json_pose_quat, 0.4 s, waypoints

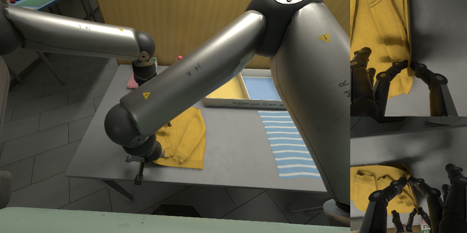R 340 105 52, 24 5 -97, 1 100 6, 0, tips 0 -12 145, 23 77 145, 0 5 148, -23 78 145. L 500 124 55, -17 -1 -99, 0 100 -1, 0, tips 0 12 146, 23 -78 145, 0 -6 148, -23 -77 145. Base. Head 3 52. Camera 130 5 559, 61 3 -79, 5 -100 0
{"right": {"position": [0.340, 0.105, 0.052], "rotation": [0.119, 0.006, 0.992, 0.027], "gripper": 0.000, "thumb": [0.000, -0.012, 0.145], "index": [0.023, 0.077, 0.145], "middle": [0.000, 0.005, 0.148], "ring": [-0.023, 0.078, 0.145]}, "left": {"position": [0.500, 0.124, 0.055], "rotation": [0.085, -0.001, -0.996, 0.004], "gripper": 0.000, "thumb": [0.000, 0.012, 0.146], "index": [0.023, -0.078, 0.145], "middle": [0.000, -0.006, 0.148], "ring": [-0.023, -0.077, 0.145]}, "base": [0.000, 0.000, 0.000], "head": [0.051, 0.907]}

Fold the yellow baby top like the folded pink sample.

{"right": {"position": [0.340, 0.099, 0.058], "rotation": [0.117, 0.010, 0.992, 0.055], "thumb": [0.000, 0.014, 0.130], "middle": [0.000, -0.034, 0.120]}, "left": {"position": [0.500, 0.114, 0.067], "rotation": [0.084, 0.002, -0.996, 0.011], "thumb": [0.000, -0.003, 0.139], "middle": [0.000, 0.016, 0.137]}, "base": [0.000, 0.001, 0.000], "head": [0.061, 0.905]}
